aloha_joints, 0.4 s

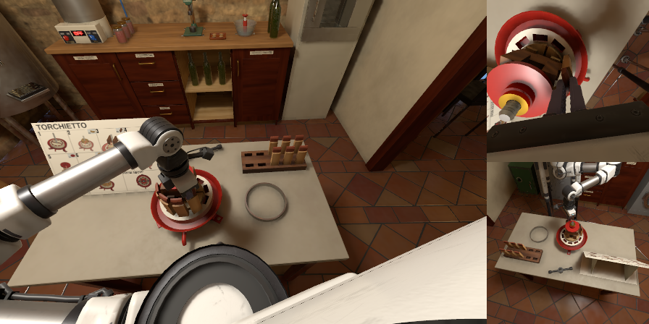R joints -77 99 85 138 80 87 8, 558 40 210, 0 0 -100, -93 -36 0, 9. Torso joints 687. Base. Camera 242 -25 693, 60 -21 -77, -33 -95 0
[-1.343, 1.730, 1.481, 2.408, 1.397, 1.515, 0.135, 0.08, 0.687, 0.000, 0.000, 0.000]

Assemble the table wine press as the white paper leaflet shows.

[-1.338, 1.710, 1.537, 2.415, 1.453, 1.490, 0.129, 0.00, 0.687, 0.000, 0.000, 0.000]
